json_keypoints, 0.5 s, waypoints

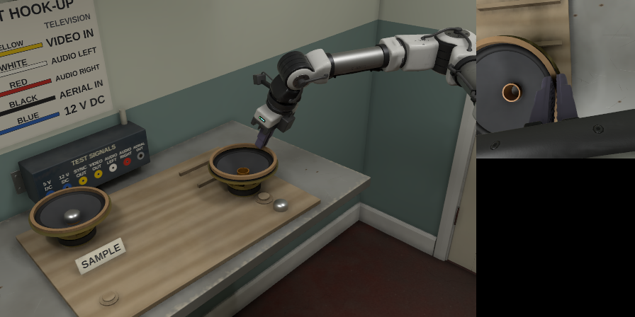R 770 158 110, 41 12 -90, 30 -95 1, 5. Base. Camera -94 767 667, 74 -46 -49, -55 -84 -4
{"arm": {"points": [720.8, 144.2, 218.7, 766.5, 170.3, 110.1, 774.1, 146.1, 110.5]}, "base": [0.0, 0.0, 0.000]}

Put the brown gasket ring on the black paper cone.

{"arm": {"points": [720.6, 143.1, 210.5, 766.2, 170.7, 102.2, 774.4, 145.6, 102.4]}, "base": [-0.3, 0.0, 0.000]}
